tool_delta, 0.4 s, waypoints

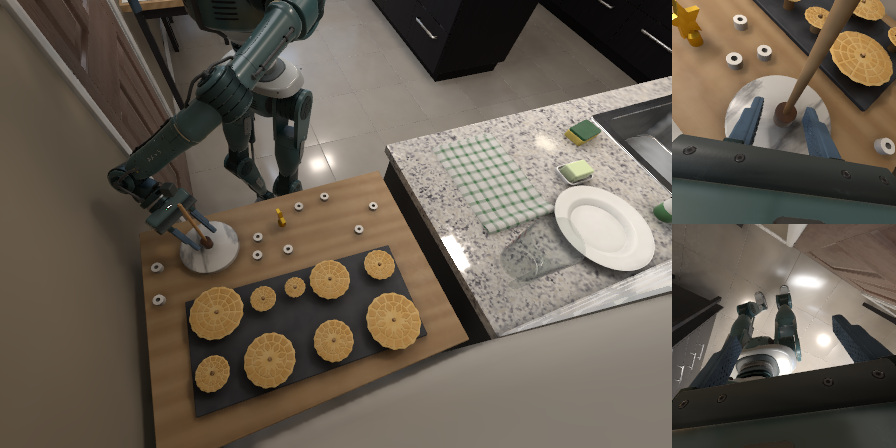R -489 394 797, 0 100 0, -88 0 47, 110. L -288 701 332, 67 62 -40, -51 0 -86, 48. Base. Camera 758, 6 88 48, 100 -7 0

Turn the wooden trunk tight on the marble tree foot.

R500500500 L495503512500500500500 B500500500
